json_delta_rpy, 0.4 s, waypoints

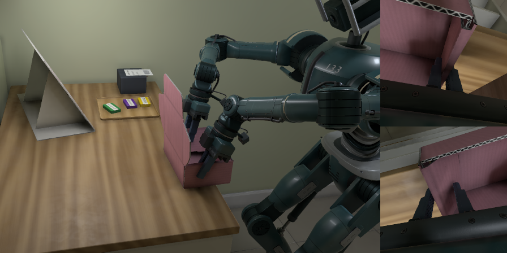R 492 -83 857, 24 14 -96, -5 99 14, 37. L 510 117 847, 43 2 -90, -5 100 0, 9. Base. Camera 838 1043 1464, -27 -86 -44, -96 26 7

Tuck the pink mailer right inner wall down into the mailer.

{"right": {"position": {"x": 21.7, "y": -3.1, "z": -10.4}, "rotation": {"roll": -14.9, "pitch": -11.3, "yaw": 1.4}}, "left": {"position": {"x": -0.1, "y": 0.1, "z": -5.0}, "rotation": {"roll": 0.0, "pitch": 0.2, "yaw": -0.1}, "grip": 0.06}, "base": {"forward": 0.0, "left": -0.1, "turn_left": 0.0}}
